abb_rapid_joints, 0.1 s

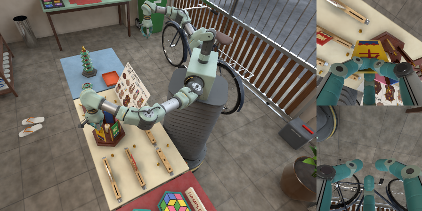R joints 119 53 -110 73 -117 122 -139, 531 -429 376, 0 0 -100, 44 -90 0, 24, tips 0 -20 147, 17 10 147, -17 10 147. L joints 108 62 -96 65 -132 128 -28, 505 545 339, 1 0 -100, 97 25 1, 0, tips 0 7 145, 5 -2 145, -9 -5 147. Torso joints 392. Base. Camera 77 1048 1241, 13 -64 -76, -96 -27 7
T_ROB_R: MoveAbsJ [119.2,52.6,-110.2,73.4,-116.7,122.0,-139.2], vmax, fine, tool0;
T_ROB_R: g_MoveTo 23.9;
T_ROB_R: Set_thumb [0.0,-20.3,146.8];
T_ROB_R: Set_index [17.2,9.8,146.6];
T_ROB_R: Set_middle [-17.2,9.6,146.7];
T_ROB_L: MoveAbsJ [108.4,62.5,-96.1,65.2,-132.4,128.0,-28.4], vmax, fine, tool0;
T_ROB_L: g_MoveTo 0.0;
T_ROB_L: Set_thumb [0.0,6.7,145.2];
T_ROB_L: Set_index [5.1,-1.9,145.4];
T_ROB_L: Set_middle [-9.0,-5.1,146.7];
Set_torso [391.7];
Set_base [0.0,0.0,0.0];

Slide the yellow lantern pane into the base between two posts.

T_ROB_R: g_MoveTo 24.3;
T_ROB_R: Set_thumb [0.0,-20.5,146.9];
T_ROB_R: Set_index [17.4,9.7,146.8];
T_ROB_R: Set_middle [-17.3,10.1,146.9];
T_ROB_L: MoveAbsJ [109.8,56.9,-95.0,65.4,-133.9,132.8,-15.9], vmax, fine, tool0;
T_ROB_L: g_MoveTo 30.4;
T_ROB_L: Set_thumb [0.0,-16.7,129.5];
T_ROB_L: Set_index [-23.4,13.3,118.7];
T_ROB_L: Set_middle [23.2,13.5,118.5];
